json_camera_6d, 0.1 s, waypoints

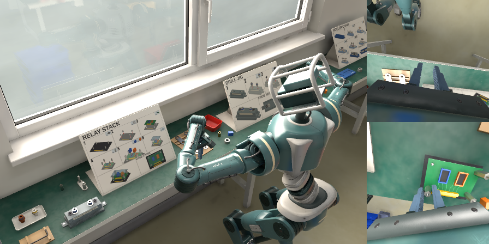R 773 -174 2158, -1 79 61, 49 -53 69, 21. L 62 167 1578, 0 80 61, -84 33 -43, 28. Base. Camera 1229, 0 -79 -61
{"right": {"position": [0.773, -0.174, 2.158], "rotation": [-0.873, -0.306, 0.381, 0.488, -0.533, 0.691], "gripper": 0.021}, "left": {"position": [0.062, 0.167, 1.578], "rotation": [0.542, 0.510, -0.668, -0.840, 0.329, -0.431], "gripper": 0.028}, "base": [0.000, 0.000, 0.000]}

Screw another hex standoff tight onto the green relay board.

{"right": {"position": [0.773, -0.174, 2.157], "rotation": [-0.999, -0.033, 0.024, 0.039, -0.616, 0.787], "gripper": 0.021}, "left": {"position": [0.063, 0.167, 1.578], "rotation": [0.530, 0.519, -0.671, -0.848, 0.322, -0.421], "gripper": 0.028}, "base": [0.000, 0.000, 0.000]}
